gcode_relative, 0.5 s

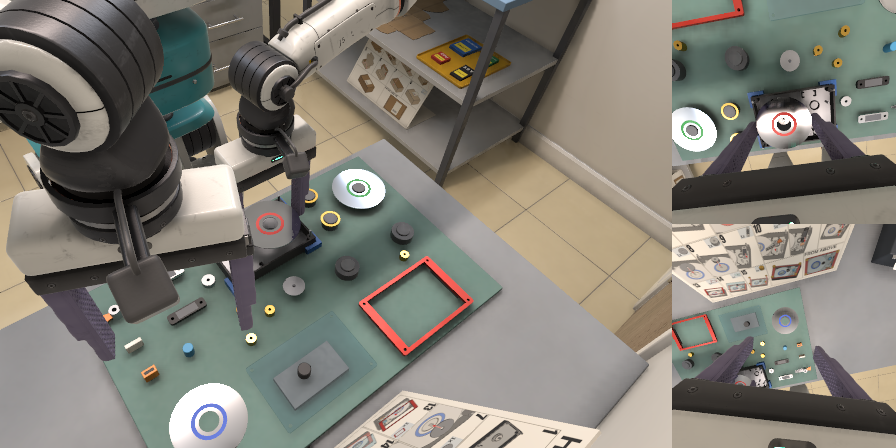R 557 -178 246, 0 0 -100, -43 -90 0, 105. L 387 43 58, 0 1 -100, -6 -100 -1, 94. Base. Camera 767 -223 634, -42 46 -78, 66 75 9

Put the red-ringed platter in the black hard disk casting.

T2 G91 G1 X0.8 Y-0.7 Z-7.8 A5.0 B-0.6 C0.0 S82.0
